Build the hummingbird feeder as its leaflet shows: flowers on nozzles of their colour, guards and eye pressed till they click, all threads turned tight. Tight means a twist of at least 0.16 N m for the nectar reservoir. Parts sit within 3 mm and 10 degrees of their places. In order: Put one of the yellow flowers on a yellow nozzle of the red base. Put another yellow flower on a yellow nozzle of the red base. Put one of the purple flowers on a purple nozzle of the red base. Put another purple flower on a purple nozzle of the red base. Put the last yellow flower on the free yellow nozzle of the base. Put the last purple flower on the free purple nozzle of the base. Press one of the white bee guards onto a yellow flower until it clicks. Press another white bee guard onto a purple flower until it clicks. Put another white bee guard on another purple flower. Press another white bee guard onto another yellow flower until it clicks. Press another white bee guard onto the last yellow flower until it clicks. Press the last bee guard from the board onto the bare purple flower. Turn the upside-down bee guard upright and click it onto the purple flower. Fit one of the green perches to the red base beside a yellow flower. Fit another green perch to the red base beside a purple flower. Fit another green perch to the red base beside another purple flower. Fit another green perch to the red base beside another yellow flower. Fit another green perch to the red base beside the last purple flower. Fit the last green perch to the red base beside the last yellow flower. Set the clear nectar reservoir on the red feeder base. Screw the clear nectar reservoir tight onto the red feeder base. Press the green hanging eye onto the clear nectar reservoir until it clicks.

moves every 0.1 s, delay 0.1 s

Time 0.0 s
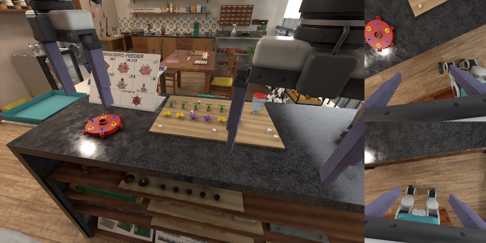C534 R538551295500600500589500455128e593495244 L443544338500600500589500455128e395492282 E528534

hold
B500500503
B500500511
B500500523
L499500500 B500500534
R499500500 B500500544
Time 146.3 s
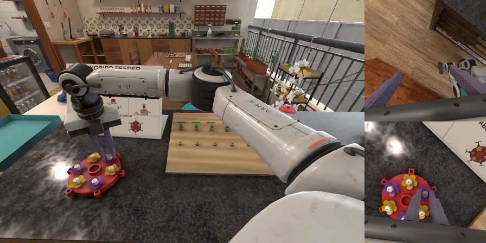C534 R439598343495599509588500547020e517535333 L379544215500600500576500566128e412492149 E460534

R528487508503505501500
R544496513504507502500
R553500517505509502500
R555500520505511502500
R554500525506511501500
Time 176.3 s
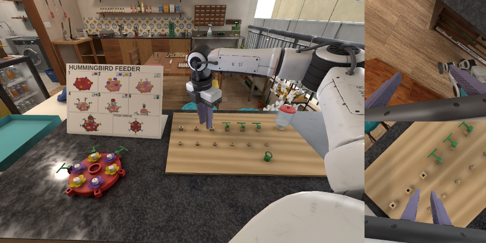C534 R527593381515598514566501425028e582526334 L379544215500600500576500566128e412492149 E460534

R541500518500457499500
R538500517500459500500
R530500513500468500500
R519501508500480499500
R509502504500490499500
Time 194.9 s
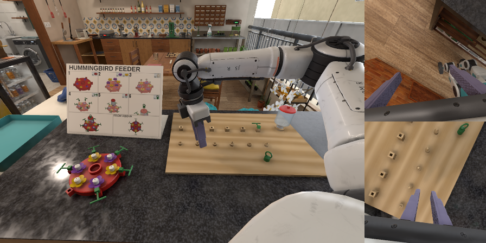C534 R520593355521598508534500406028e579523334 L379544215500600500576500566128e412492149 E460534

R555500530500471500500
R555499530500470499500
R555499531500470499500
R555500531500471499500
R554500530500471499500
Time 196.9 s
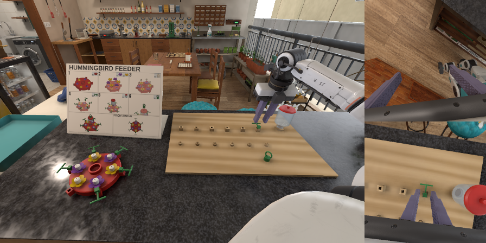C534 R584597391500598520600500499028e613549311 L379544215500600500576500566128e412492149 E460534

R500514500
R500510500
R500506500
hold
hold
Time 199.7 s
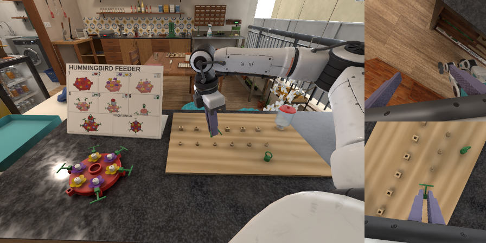C534 R526590362523597505521500402011e584524332 L379544215500600500576500566128e412492149 E460534

R438500470500540501500e446486512
R437500470500540501500e448488507
R436500471499540501500e447492504
R436500471499540501500e450494500
R436500471500540501500
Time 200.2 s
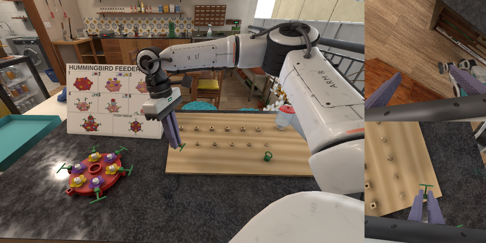C534 R492590345521597488448501414011e554516337 L379544215500600500576500566128e412492149 E460534

R436500471500540501500
R435499471500540501500
R434499472500541501500
R434499473500541502500
R434500473499540502500e461497484
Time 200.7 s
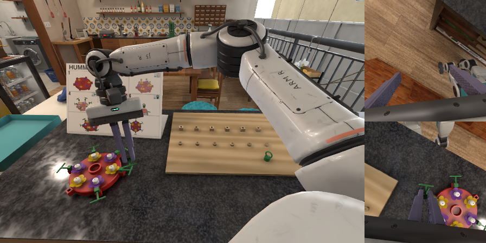C534 R458590329508597477404502474011e529515333 L379543215500600500576500566128e412492149 E460534

R434500473499540502500
R435499475500539501500
R440500477500537501500
R454505483500528502500
R470511490500518502500
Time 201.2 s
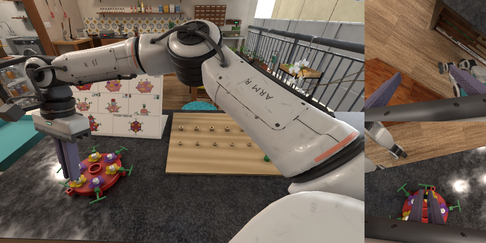C534 R426591314491597477409502542011e507515322 L379544215500600500576500566128e412492149 E460534

R484514497500509502500
R494513500
R499508501
hold
hold
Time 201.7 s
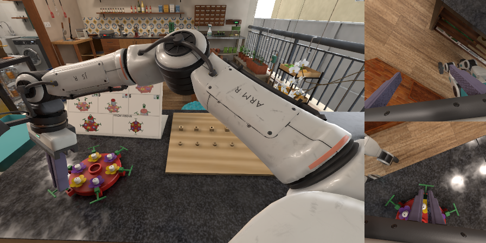C534 R420597312487597478415500552011e502518320 L379544215500600500576500566128e412492149 E460534

hold
R500504501
R500507502501500500500
R500508501
R500506500
R500506500
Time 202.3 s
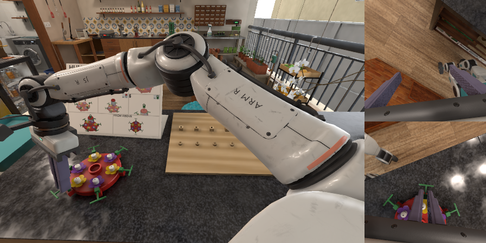C534 R420600313487597479415500552011e502519320 L379544215500600500576500566128e412492149 E460534

R500507500
R500508500
R500507500
hold
R500502500
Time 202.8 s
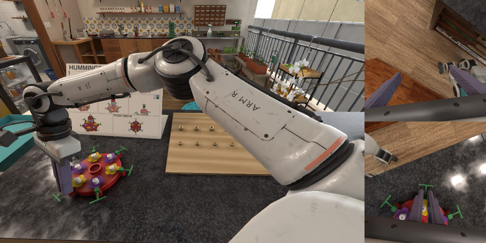C534 R420603313487597479415500552011e502521320 L379544215500600500576500566128e412492149 E460534

hold
hold
R500502500500500499510
R500502500500500499506
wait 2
R500498500 L500501500
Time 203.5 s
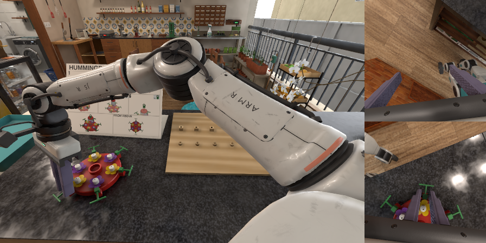C534 R420603313487597479415500552017e501521320 L379544215500600500576500566128e412492149 E460534

R500495500 L500503500
R500486500 L499509500502500501500
R501473501 L499518501503500503500
R508461503500497500540 L499528501505500504500
R520452507500492500540 L498538501507500506500
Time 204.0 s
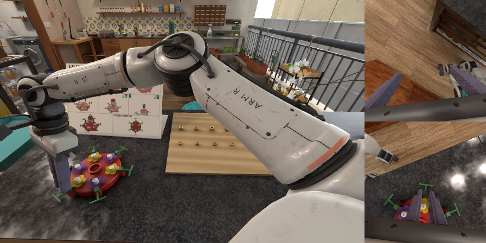C534 R420597313487597479415500552017e502518320 L379548215498600502575500566128e411495147 E460534

R535453513501485499540 L498544502508500506500
R549459519502479499540 L498546502508500506500
R557472523502476499540 L498546503507500507500e496542478
R560486524501475499525 L499545504507500507500e504529481
R561495524501474499500e543495515 L500541503507500506500e511511484
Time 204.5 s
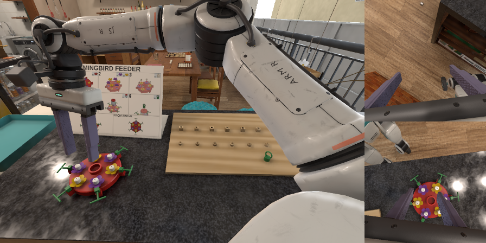C534 R441574321494598479403499525074e519507326 L377572216486598516575500566128e408516134 E460534

R561499524502474499500 L500535502506500505500
R562501524503474499500 L502527503504500504500
R562501525502473499500 L506517509503501502500
R560501525502474499500 L512508517501501501500
R557501524502476499500 L518503525500502501500
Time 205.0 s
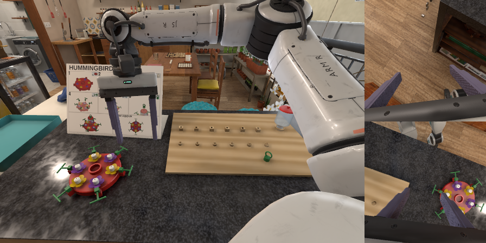C534 R474573335503598483403499476082e545507333 L378589219478594526576500565128e411519129 E460534

R552501522502478499500 L521501528500502500460
R540501517501482500500e531506499 L518501524500501500460e465580532
R529501512501487500500 L514501519500501500460e473580536
R525501510501489499500 L512500517e482558538
R525501511501490499500 L513500517499501500460
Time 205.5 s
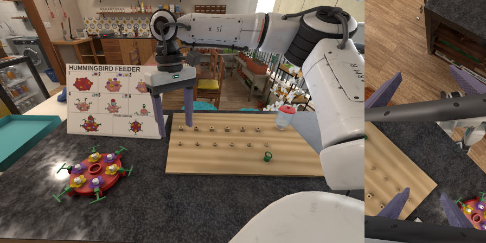C534 R498574345508599488418499443082e565511334 L388590232478594527578500563116e395550143 E460534

R528501512501489500500 L515500521499502500460
R541500517501482501500 L522500531500502500460e485517549
R554500523501477501500 L530500541500503500475e483505556
R559501526501475501500 L534499545500503500500e486496561
R560501526501474501500 L534499545500503500500e490490558
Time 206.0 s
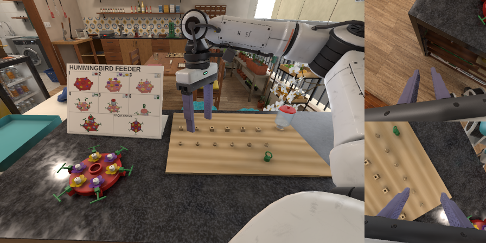C534 R518573354509599492439500421082e581518332 L399590247479594527580500560030e387562168 E460534

R559500525501474502500 L533500545501504500500e494484553
R559500524501474502500 L533500545502504500500e498479550
R560500525501474501500 L533500545503503501500e501476547
R557500524501475501500 L532500544504503502500e504476543
R546500520501480501500 L526499536505503502500e508486536
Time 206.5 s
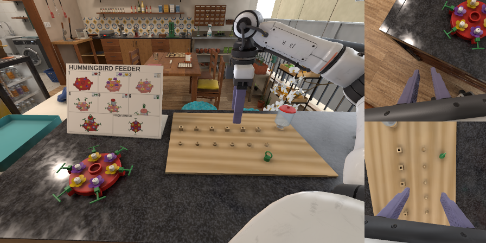C534 R551573368507600498484499401082e600531323 L416589272479593530583501555030e384553199 E460534

R535500515501485500500 L519499527505502501500e509497527
R530499513500486500500 L516500524504502501500e507501521
R530498514500486500500 L516500524504502501500
R533500515500486500500e504504497 L519500526505502502500
R534501515500486500500e502504498 L519500527505502502500
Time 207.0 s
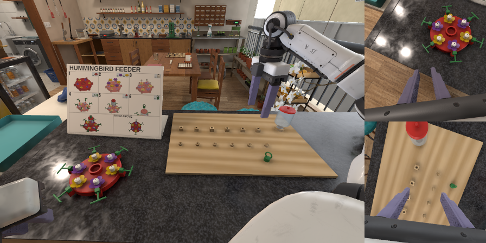C534 R571574377505600500516500401082e605537319 L428589289477590537585500552030e389549216 E460534

R534500516500485501500e501502499 L519499528505502502500
R543499517500481501500e500500499 L521499530505502502500
R553499520500477501500 L523500533505503503500
R555500522500476501500 L520501529505502503500
R550500521500478501500e489475506 L514504520504501502500
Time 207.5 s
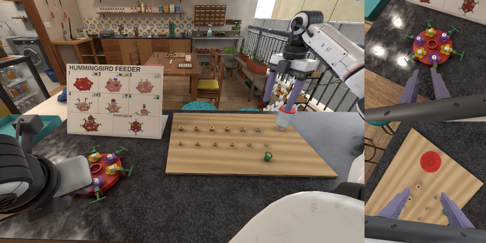C534 R594574387501600500548500412082e606537319 L439589305474585546587500549030e398549231 E460534

R535500515500484500500e488477507 L508506511
R525498510501489499500 L503507504502501500500
R512502505 L501505501
R502505503 L500503500
R500504501 L499501500
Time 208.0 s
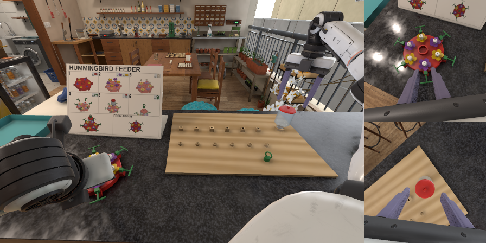C534 R610574393499600500569500427082e601529323 L443592311473582550588500548030e401551235 E460534

hold
hold
R500506501 L500502500
R500513502 L499505500
R500518501 L498510502
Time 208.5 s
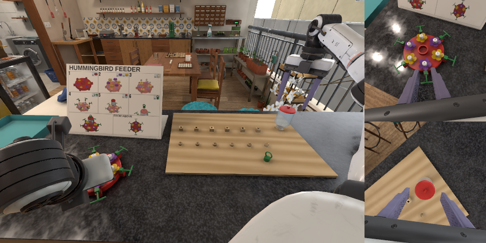C534 R610576394500600500569500427082e601530322 L443592311473582550588500547030e401551235 E460534

R500520500 L497515504
R500519500 L497518505
R500517500 L497517506
R500512500 L498512504
R500507500 L499506502
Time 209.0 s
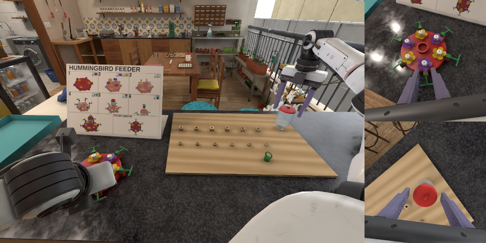C534 R610586394500600500569500427082e604535321 L441600313473582550588500548030e401555234 E460534

R500503500 L499503501
hold
L500500500
R500500500500500500471 L500499500500500500477
hold
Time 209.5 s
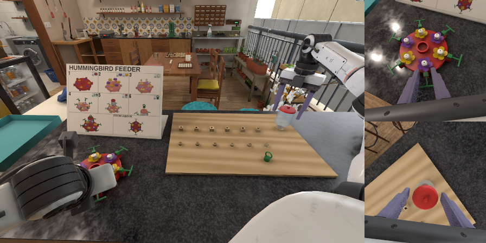C534 R610588394500600500569500427082e604536321 L441602314473582550588500548030e401556234 E460534

hold
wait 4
R500500500500500500492
hold
hold
R500494500
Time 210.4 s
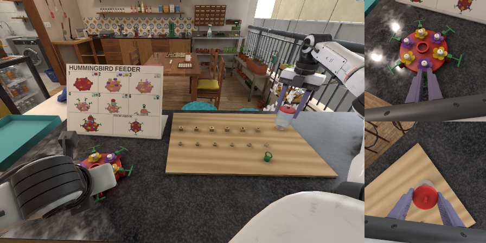C534 R610588394500600500569500427060e604536321 L441602314473582550588500548011e401556234 E460534

R499486500500499500500
R495476498500498500500
R488469496500497500500
R471476491500492500500
R456488485500488500500
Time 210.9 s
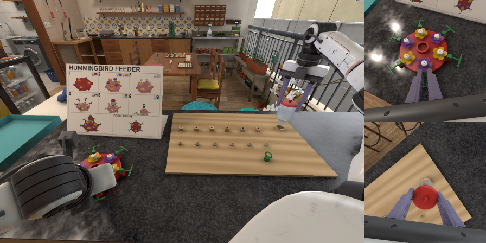C534 R608579393500600500570500429060e603533321 L441602314473582550588500548011e401556234 E460534

R446496481499485500500
R440499480499483501500
R437501479499483501500
R437501478499483501500
R437501478499482501500
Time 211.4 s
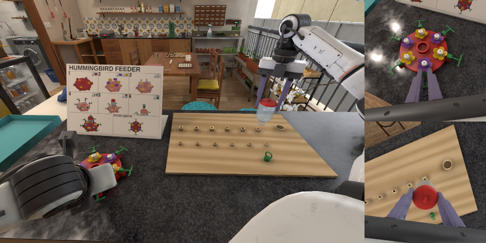C534 R579575383501600501587499451060e606538319 L441602314473582550588500548011e401556234 E460534

R436501478499482502500
R436501479499483502500
R437500479499483501500
R437500479499482501500e476475514
R436501478499482501500 Le499496500
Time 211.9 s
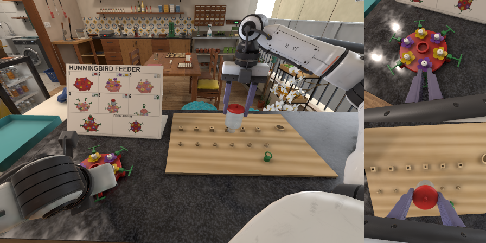C534 R545575371501600501598499482060e599530324 L441602314473582550588500548011e401556234 E460534

R436500478499483501500
R436501478499483501500
R437501479499483501500
R437501479499482502500
R436501479499482502500e452482509
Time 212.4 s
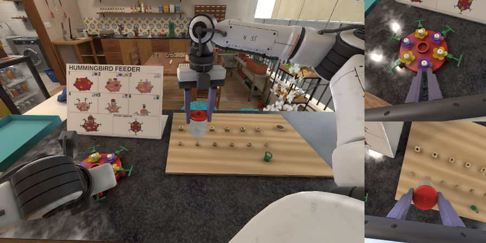C534 R511575359502600500599498515060e579517332 L441602314473582550588500548011e401555234 E460534

R436501479500483501500e448483506
R436500479500483501500e446488504
R436500479500482501500e444493501
R437501479500483501500e443496497
R437501479500483501500e442498493
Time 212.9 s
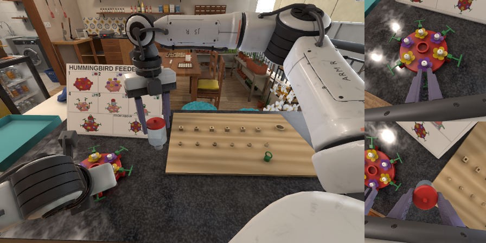C534 R477575348501600500588499547060e550509335 L441602314473582550588500548011e401555234 E460534

R436500479499483501500e441502489
R437501479500483501500e441505484
R440501480500483501500e443507479
R446501482500485501500
R461502487500489502500
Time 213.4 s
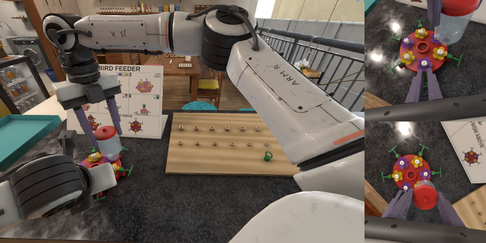C534 R444575336501600500569499573060e517511327 L441602314473582550588500548011e401555234 E460534

R476504493501494502500
R489506498 L501500500
R497508500500499500500
hold
R500502500
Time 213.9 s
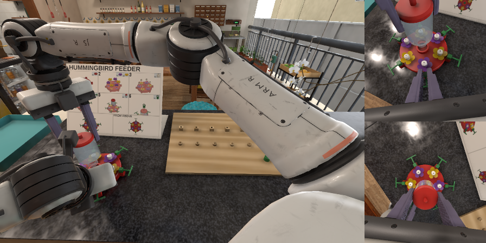C534 R432578332500600500560500580060e506514321 L441602314473582550588500548011e401555234 E460534

hold
hold
R499505500
R499509499
R499509499
R500506500
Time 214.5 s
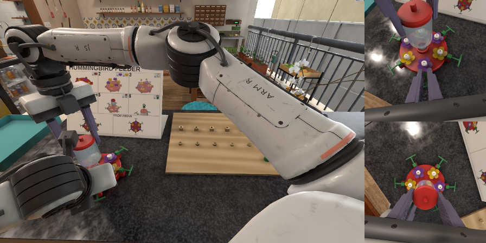C534 R432580332501600500560500580060e506516321 L441602314473582550588500548011e401555234 E460534

R500505500
R500503500500504500500
R500502500500522500500
R500503501500541500500
R500502501500549500500
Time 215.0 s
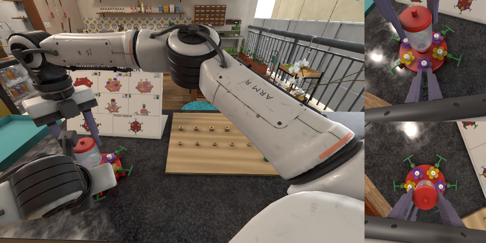C534 R431582332500600500571500571060e506516322 L441602314473582550588500548011e401555234 E460534

R500502501500551500500e499494497
R500502501500552500500
R500502501500552500500
R500502501500551500500
R500502501500551500500e499494496
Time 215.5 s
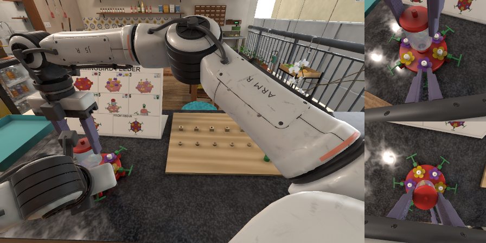C534 R432582332500600500599500484060e506513321 L441602314473582550588500548011e401555234 E460534

R500502501500552500500
R500503501500552500500
R500503501500552500500
R500503501500552500500e498493495
R500503501500551500500
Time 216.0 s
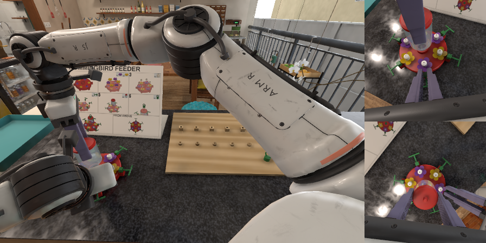C534 R431582332500600500542500409060e505510319 L441601314473582550588500548011e401555234 E460534

R500503501500551500500
R500503501500552499500e499500498
R500503500500552500500
R500503500500552500500e500501501
R500503500500552500500
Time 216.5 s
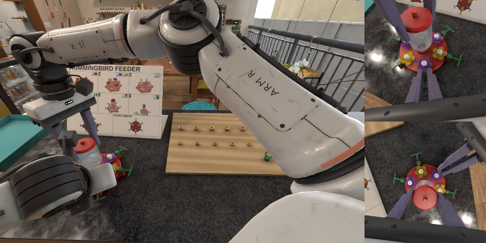C534 R432583332500600500449500414060e505508317 L441602314473582550588500548011e401555234 E460534

R500503500500551500500
R500503500500551500500e500503502
R500503500499552500500
R500503500499552500500e500503502
R500503500500551500500
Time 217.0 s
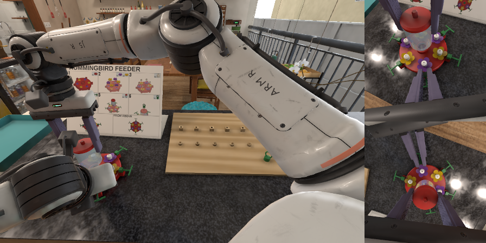C534 R432583332500600500400500494060e505508317 L441602314473582550588500548011e401555234 E460534

R500503500500551500500
R500503500500552500500e500502501
R500503500500552500500
R500503500500552500500
R500503500500548500500
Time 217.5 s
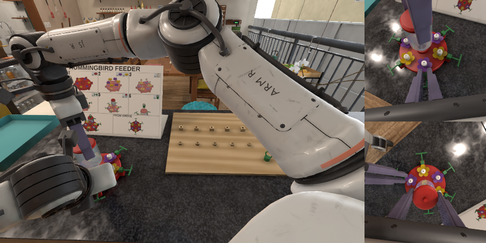C534 R432583332500600500439500579060e505508316 L441601314473582550588500548011e401555234 E460534

R500503500500530500500
hold
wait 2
R500502500500500500510
hold
hold
